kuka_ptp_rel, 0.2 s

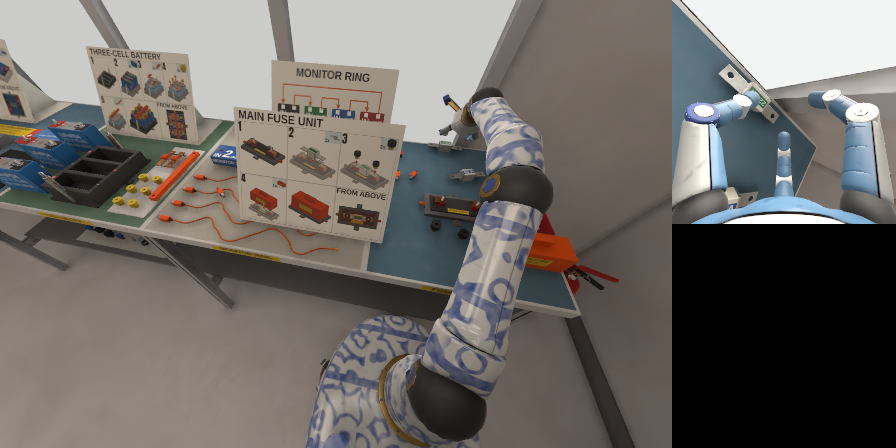R joints 16 51 21 47 -26 36 73, 848 -98 100, 74 -9 -67, 21 -91 36, 62, tips 0 -39 147, 34 19 146, -34 20 147. Torso joints 374. Base. Camera 14 166 541, 60 13 -79, 21 -98 0

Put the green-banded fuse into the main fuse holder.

PTP_REL {A1 -0.55, A2 3.69, A3 1.73, A4 -3.23, A5 -0.04, A6 -2.43, A7 -4.48}
GRIP(62.5)
